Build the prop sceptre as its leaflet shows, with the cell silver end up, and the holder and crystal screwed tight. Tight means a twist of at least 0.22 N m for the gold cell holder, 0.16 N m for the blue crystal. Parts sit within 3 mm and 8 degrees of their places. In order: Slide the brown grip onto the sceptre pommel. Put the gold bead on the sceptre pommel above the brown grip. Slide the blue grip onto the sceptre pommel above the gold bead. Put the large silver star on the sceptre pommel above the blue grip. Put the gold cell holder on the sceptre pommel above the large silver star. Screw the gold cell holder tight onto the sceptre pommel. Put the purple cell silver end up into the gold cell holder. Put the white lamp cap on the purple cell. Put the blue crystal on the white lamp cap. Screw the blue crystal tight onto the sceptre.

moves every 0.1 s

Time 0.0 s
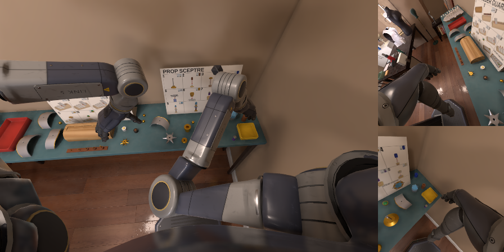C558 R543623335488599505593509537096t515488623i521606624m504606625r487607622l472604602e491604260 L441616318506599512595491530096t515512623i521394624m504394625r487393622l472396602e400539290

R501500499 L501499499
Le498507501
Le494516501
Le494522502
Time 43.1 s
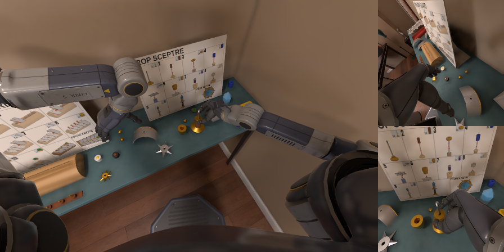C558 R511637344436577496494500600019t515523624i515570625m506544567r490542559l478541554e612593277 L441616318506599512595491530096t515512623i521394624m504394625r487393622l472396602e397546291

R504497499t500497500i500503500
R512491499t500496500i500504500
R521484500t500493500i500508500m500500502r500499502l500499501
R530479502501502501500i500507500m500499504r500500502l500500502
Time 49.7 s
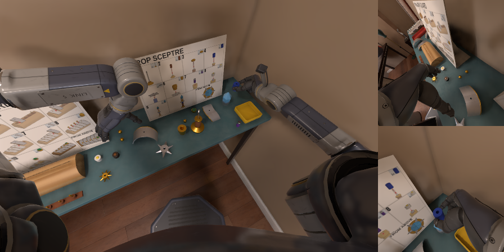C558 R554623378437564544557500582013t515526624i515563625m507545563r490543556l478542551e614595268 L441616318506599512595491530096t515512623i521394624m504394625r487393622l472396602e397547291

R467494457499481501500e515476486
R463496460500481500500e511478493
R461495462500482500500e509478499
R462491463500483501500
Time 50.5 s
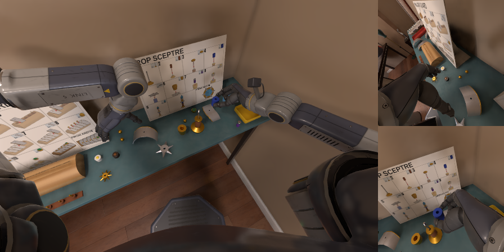C558 R525613347424564510513500599013t515526624i515563625m507545563r490543556l478542551e622577265 L441616318506599512595491530096t515512623i521394624m504394625r487393622l472396602e397547291

hold
R499498498
hold
hold
R489501498
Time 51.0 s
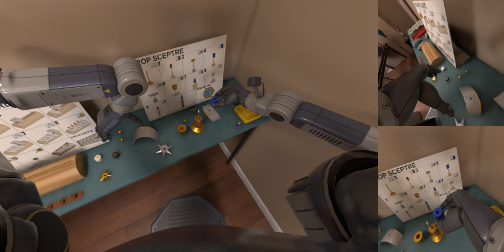C558 R525612346424564509512500599013t515526624i515563625m507545563r490543556l478542551e622575266 L441616318506599512595491530096t515512623i521394624m504394625r487393622l472396602e397547291

R479503497e490523514
R474504496
R474505496
R479507496
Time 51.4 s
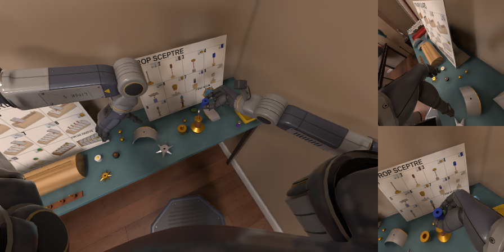C558 R515614345424564509512500599013t515526624i515563625m507545563r490543556l478542551e617586271 L441616318506599512595491530096t515512623i521394624m504394625r487393622l472396602e397547291

R486508496
R493508497
R498507499
R500507499t502515497
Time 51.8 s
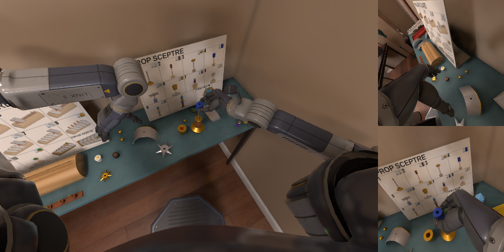C558 R511618344424564509512500599013t515526624i515563625m507545563r490543556l478542551e614593272 L441616318506599512595491530096t515512623i521394624m504394625r487393622l472396602e397547291

R500507499
hold
hold
hold
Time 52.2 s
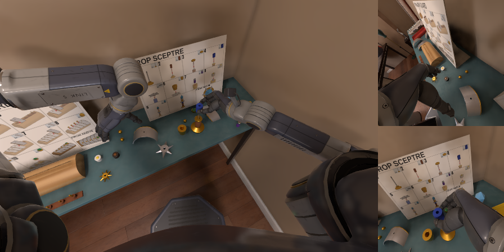C558 R511620344424564509512500599013t515526625i515563625m507545563r490543556l478542551e614594272 L441616318506599512595491530096t515512623i521394624m504394625r487393622l472396602e397547291

R500510499
R499521499e497509496
R500524499e496510495
R500522498e496511494
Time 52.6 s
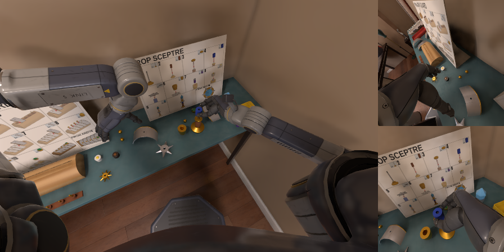C558 R511627344424564509512500599013t515526625i515563625m507545563r490543556l478542551e613597270 L441616318506599512595491530096t515512623i521394624m504394625r487393622l472396602e397547291

R500517498e496509495
R500511499e497506498
R499505499e498503500
Re499501501
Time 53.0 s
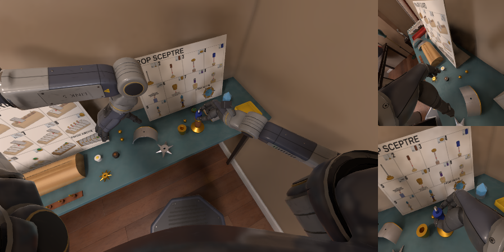C558 R511632344424564509512500599013t515526625i515563625m507545563r490543556l478542551e611600268 L441615318506599512595491530096t515512623i521394624m504394625r487393622l472396602e397546291

hold
hold
R500499499t501507498i501493498
R501499499t500499500i500499500
R502498499500501500500t500499500i500501500
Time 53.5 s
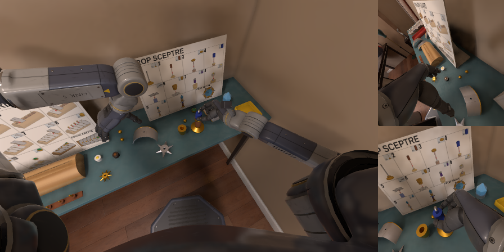C558 R511632344424564509512500599015t515524625i515564626m507545563r490543556l478542551e612600268 L441616318506599512595491530096t515512623i521394624m504394625r487393622l472396602e397546291

R504497498t500498500i500503500
R512491497t500497500i500504500
R520485495500499500500t500493500i500509500m500500502r500499502l500499501
R525484489500497499500t500488500i500514500m500499507r500496504l501498505
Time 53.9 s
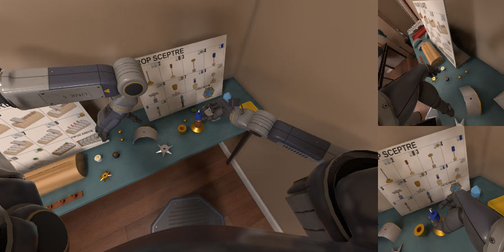C558 R517628342424564509512500599024t515519625i515572626m507545564r490543557l478542552e616594266 L441616318506599512595491530096t515512623i521394624m504394625r487393622l472396602e397546291

R523486479500494498500t500491500m500498508r500499505l500499503
R508498467500490496500t500495500m500499507r500499503l501498505
R490511458500486494500t500499500m500500505r500501504l501499504
R474517460500485492500
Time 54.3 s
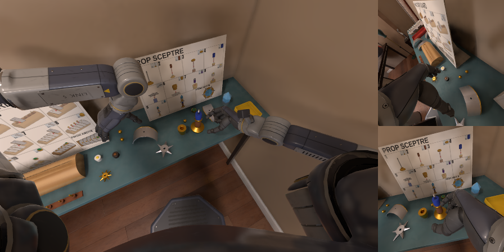C558 R519629328428570497495500600035t515512625i515581626m507543573r490541562l479539558e622579262 L441615318506599512595491530096t515512623i521394624m504394625r487393622l472396602e397547291

R462519468500485490500r500501503
R454520478501485490500r500500502l500500501
R450520487502485491500l500500501e472524553
R449518495502485492500r500499501e465515560
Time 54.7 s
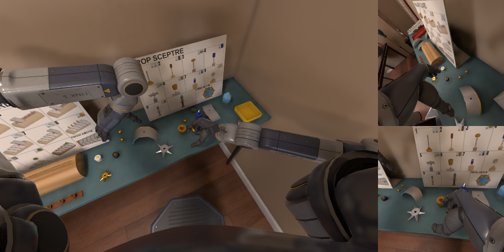C558 R499639319441579483473500596035t515512625i515581626m507543574r490541565l479539559e614590277 L441616318506599512595491530096t515512623i521394624m504394625r487393622l472396602e397546291

R451516500502485494500r500499501
R460512502502488496500
R471507502502491497500
R485503501
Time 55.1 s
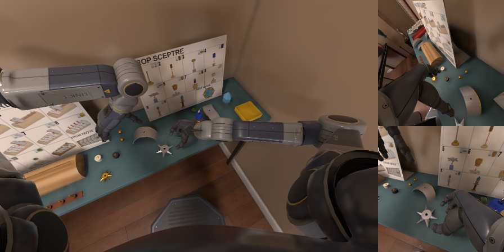C558 R485643319449583476458500591035t515512625i515581626m507543574r490540566l479539559e600592297 L441616318506599512595491530096t515512623i521394624m504394625r487393622l472396602e397547290

R496500500500499500500
hold
hold
hold
hold
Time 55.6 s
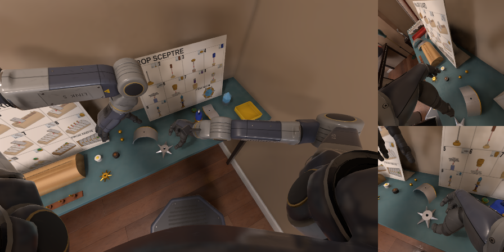C558 R483644319450583476457500590035t515512625i515581626m507543574r490540566l479539559e598592298 L441616318506599512595491530096t515512623i521394624m504394625r487393622l472396602e397547291

R490507495
R480514491
R478517489501500500500
R481518490e482523497
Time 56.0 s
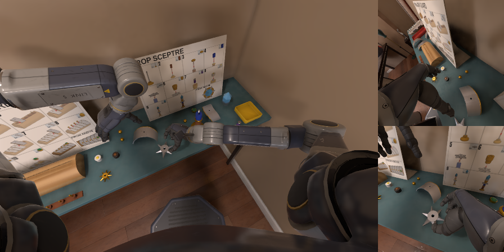C558 R477649317450583476457500590035t515512625i515581626m507543574r490540566l479539559e592600297 L441616318506599512595491530096t515512623i521394624m504394625r487393622l472396602e397547291

R488518493e487517497
R494516496e492511496
R498509498
hold
